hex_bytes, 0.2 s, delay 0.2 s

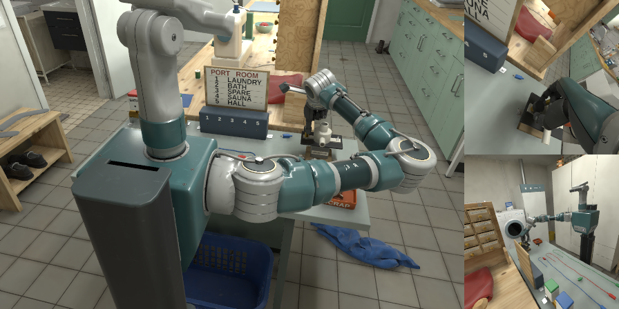R 261 551 938, 0 100 -1, 28 1 96, 14, tips 14 27 124, 15 68 125, 7 43 66, -9 40 59, -21 40 53. Base. Camera 1558, 0 58 82, 100 0 0

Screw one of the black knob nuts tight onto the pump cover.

7FD8008057F48003AAE568208217FF80D7DE8017F38008657F480085A7FD7F384B800800800
